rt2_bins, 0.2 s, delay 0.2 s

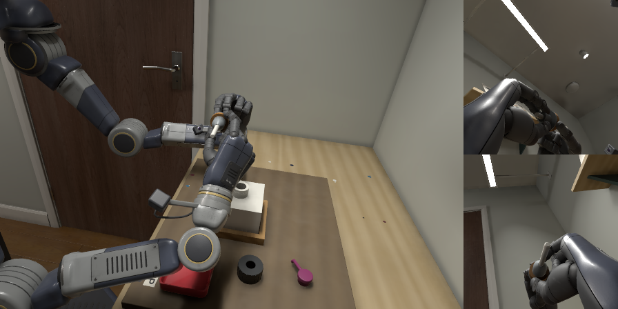R 529 -56 277, -18 97 19, 65 -3 76, 13, tips 15 31 123, 14 73 124, 6 44 63, -10 41 57, -21 41 52. L 538 -23 277, -21 -97 13, -2 -13 -99, 9, tips 15 -34 124, 25 -58 126, 6 -58 125, -10 -43 56, -22 -42 51. Base. Camera 500 -583 514, 10 86 -49, 99 -7 8

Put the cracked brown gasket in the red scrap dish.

0 127 123 128 128 128 128 255 128 128 128 128 128 128 128 128 128 127 129 128 128 128 127 128 128 128 128 128 128 255 128 128 128 128 128 128 128 128 128 128 128 128 128 128 128 128 128 128
